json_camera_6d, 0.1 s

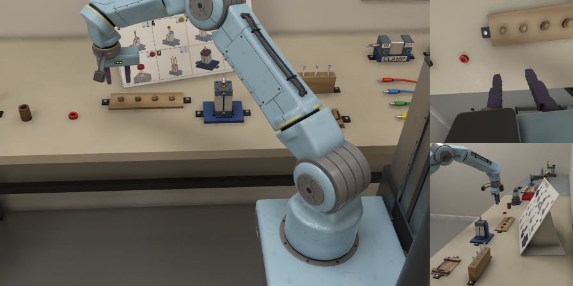R -271 -168 1373, -3 68 73, 99 -9 13, 38. Camera 901, 1 -75 -66
{"arm": {"position": [-0.271, -0.168, 1.373], "rotation": [-0.158, -0.728, 0.667, 0.987, -0.095, 0.130], "gripper": 0.038}}

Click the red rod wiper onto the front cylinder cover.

{"arm": {"position": [-0.327, -0.147, 1.386], "rotation": [-0.178, -0.745, 0.643, 0.983, -0.107, 0.148], "gripper": 0.038}}
